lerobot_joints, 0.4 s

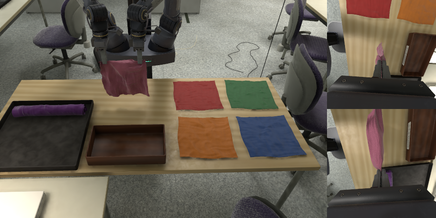R joints -1 29 24 83 -33 77 -58, 505 -140 282, 7 0 -100, 100 -1 7, 2. L joints -29 37 1 76 -20 75 -55, 505 26 281, 6 0 -100, 100 0 6, 2. Torso joints 472. Base. Camera 1567 88 927, -74 4 -67, 4 100 1
{"right_j1.pos": -0.7, "right_j2.pos": 29.5, "right_j3.pos": 24.4, "right_j4.pos": 83.1, "right_j5.pos": -32.6, "right_j6.pos": 76.6, "right_j7.pos": -57.7, "right_grip.pos": 2, "left_j1.pos": -28.7, "left_j2.pos": 37.1, "left_j3.pos": 0.7, "left_j4.pos": 75.8, "left_j5.pos": -20.3, "left_j6.pos": 74.7, "left_j7.pos": -54.8, "left_grip.pos": 2, "t1.pos": 472.1, "forward.pos": 0.0, "left.pos": 0.0, "turn_left.pos": 0.0}

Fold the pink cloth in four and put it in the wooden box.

{"right_j1.pos": -6.2, "right_j2.pos": 40.5, "right_j3.pos": 22.9, "right_j4.pos": 68.0, "right_j5.pos": -36.6, "right_j6.pos": 78.6, "right_j7.pos": -57.9, "right_grip.pos": 1, "left_j1.pos": -23.2, "left_j2.pos": 41.9, "left_j3.pos": -0.1, "left_j4.pos": 65.7, "left_j5.pos": -21.8, "left_j6.pos": 74.6, "left_j7.pos": -62.1, "left_grip.pos": 2, "t1.pos": 472.1, "forward.pos": -0.1, "left.pos": -0.1, "turn_left.pos": 0.0}
